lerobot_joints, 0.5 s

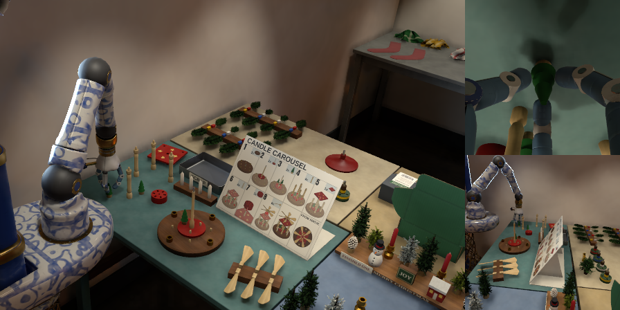R joints -19 33 14 124 -18 25 11, 381 191 787, 0 0 -100, 81 59 0, 26, tips 0 -20 146, 19 11 147, -19 11 147. Torso joints 492. Base. Camera -660 -1124 1937, 70 50 -51, 62 -78 9
{"j1.pos": -18.8, "j2.pos": 32.6, "j3.pos": 13.9, "j4.pos": 124.1, "j5.pos": -17.7, "j6.pos": 25.2, "j7.pos": 10.7, "grip.pos": 19, "thumb_x.pos": 0.0, "thumb_y.pos": -19.9, "thumb_z.pos": 146.4, "index_x.pos": 18.8, "index_y.pos": 10.7, "index_z.pos": 146.5, "middle_x.pos": -19.1, "middle_y.pos": 10.7, "middle_z.pos": 146.6, "t1.pos": 492.3, "forward.pos": 0.0, "left.pos": 0.0, "turn_left.pos": 0.0}

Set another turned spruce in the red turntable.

{"j1.pos": -19.1, "j2.pos": 33.1, "j3.pos": 13.5, "j4.pos": 124.1, "j5.pos": -18.0, "j6.pos": 24.6, "j7.pos": 11.0, "grip.pos": 0, "thumb_x.pos": 0.0, "thumb_y.pos": -10.1, "thumb_z.pos": 146.5, "index_x.pos": 11.4, "index_y.pos": 6.8, "index_z.pos": 146.6, "middle_x.pos": -11.7, "middle_y.pos": 7.0, "middle_z.pos": 146.7, "t1.pos": 492.3, "forward.pos": 0.0, "left.pos": 0.0, "turn_left.pos": 0.0}
